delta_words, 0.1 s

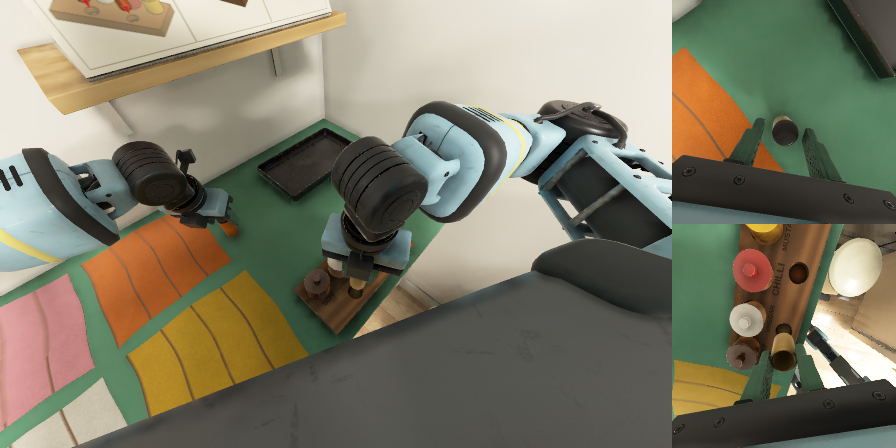R 40 363 157, 0 100 0, 96 0 -28, 29. L -266 421 315, 2 95 31, 100 0 -5, 49. Base. Head -19 54. Camera 480, 0 81 58, 100 0 0

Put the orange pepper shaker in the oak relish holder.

R right 0 tipaway 0 close 6 L right 0 close 6 B500500500
